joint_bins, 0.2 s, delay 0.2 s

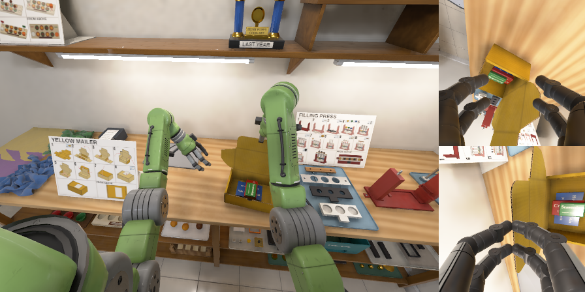R joints -21 29 55 56 42 -140 -110, 662 -25 335, 53 0 -85, -85 4 -53, 0, tips 19 -6 147, 18 7 147, -18 6 146, -18 -6 147. L joints 19 13 71 30 100 -150 -91, 585 220 204, 10 -56 -82, 87 44 -20, 62, tips 18 39 147, 18 -39 146, -18 -39 146, -18 39 147. Torso joints 707. Base. Camera 116 23 741, 72 19 -67, 26 -97 0

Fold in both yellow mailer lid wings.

129 127 122 131 122 137 122 0 128 128 128 128 128 128 128 128 128 128 128 128 125 144 115 124 131 130 117 70 128 123 128 128 133 128 128 133 128 128 123 128 128 128 128 128
